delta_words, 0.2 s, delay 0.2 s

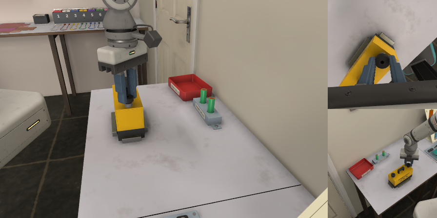R -90 242 506, -1 100 0, -56 -1 -83, 25. Base. Camera 1182, 0 49 87, 100 1 0

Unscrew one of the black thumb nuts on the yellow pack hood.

R up 1 tipaway 1 ccw 53 close 25 B500500500
